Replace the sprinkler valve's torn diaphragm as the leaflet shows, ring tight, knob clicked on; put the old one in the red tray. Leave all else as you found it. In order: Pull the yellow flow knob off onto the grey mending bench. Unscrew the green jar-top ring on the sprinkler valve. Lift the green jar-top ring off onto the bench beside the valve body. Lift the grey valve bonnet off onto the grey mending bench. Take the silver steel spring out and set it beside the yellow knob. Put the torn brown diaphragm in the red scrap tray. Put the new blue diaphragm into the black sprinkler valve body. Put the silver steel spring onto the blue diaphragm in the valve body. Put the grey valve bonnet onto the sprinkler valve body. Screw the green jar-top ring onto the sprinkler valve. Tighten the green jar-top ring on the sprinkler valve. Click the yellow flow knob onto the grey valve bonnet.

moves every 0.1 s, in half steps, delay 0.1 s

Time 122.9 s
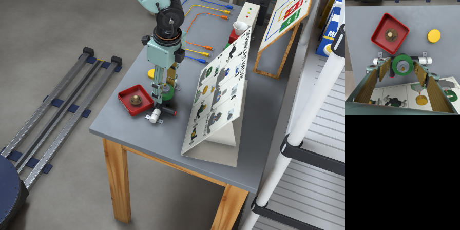C552 R508754478500600500536500593080e428583466

R500500500500420500500
R500500500500422500500
R500500500500422500500
R500500500500420500500
R500500500500420500500
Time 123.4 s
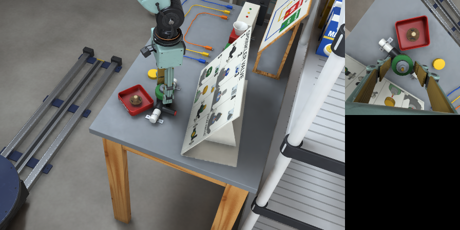C552 R508754478500600500460500592080e428583466

R500500500499420501500
R501500499500422500500
R500500500500422500500
R500500500500420500500
R501500501500420500500
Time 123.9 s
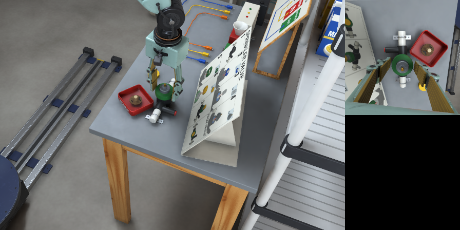C552 R508754478500600500407500537080e428584466

R500500500500420500500
R500500500500420500500
R500500500500420500500
R500500500500420500500
R500500500500422500500
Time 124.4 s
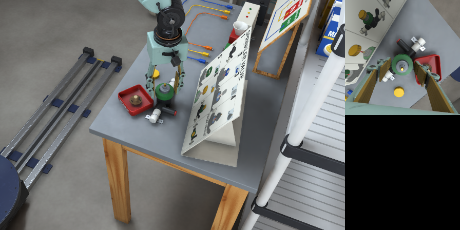C552 R508754478500600500408500460080e428584466

R500500500500422500500
R500500500500420500500
R500500500500420500500
R500500500500424500500
R500500500500440500500
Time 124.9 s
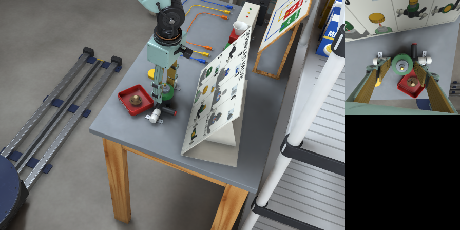C552 R508754478500600500462500407080e428584466

R500500500500458500500
R500500500500478500500
hold
hold
R500500500500502500475
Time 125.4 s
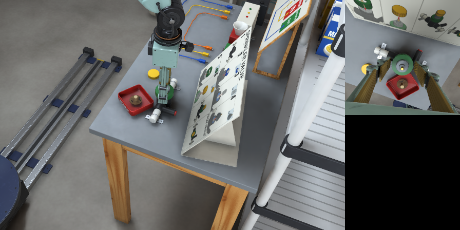C552 R508754478500600500489500401080e428584466

hold
hold
hold
hold
hold
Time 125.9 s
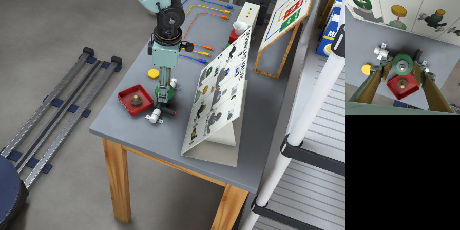C552 R508754478500600500488500401066e428584466

R501500499500502500500
R501502499500516500500
R501502499500534500500
R500502500500556500500
R500502500500572500500
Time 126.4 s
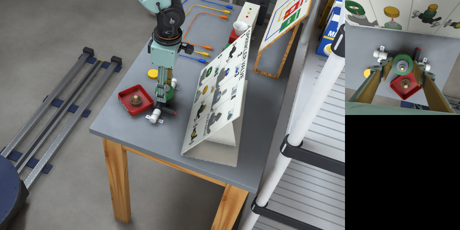C552 R508754478500600500463500407066e428584466

R501502499500578500500
R500502497501580499500
R500502497500580500500
R499502499500580500500
R499502499500580500500
